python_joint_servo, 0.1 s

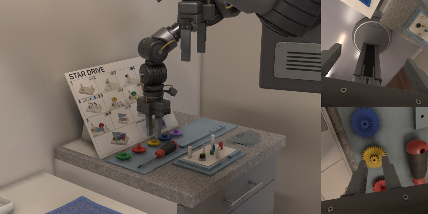R joints 81 28 -119 75 -55 0 66, 557 -288 45, 0 0 -100, -96 29 0, 26. L joints 119 5 -86 133 -74 25 -137, 315 38 394, 0 0 -100, 0 -100 0, 110. Torso joints 924. Camera -27 1119 593, 35 -89 -29, -93 -37 0
right.servo_j([1.406, 0.488, -2.080, 1.313, -0.968, 0.001, 1.156])
right.gripper.move(0.026)
left.servo_j([2.073, 0.085, -1.502, 2.324, -1.287, 0.432, -2.392])
left.gripper.move(0.110)
torso.move(0.924)

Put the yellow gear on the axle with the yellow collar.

right.servo_j([1.397, 0.484, -2.081, 1.303, -0.961, -0.001, 1.152])
left.servo_j([2.072, 0.085, -1.503, 2.323, -1.287, 0.432, -2.393])
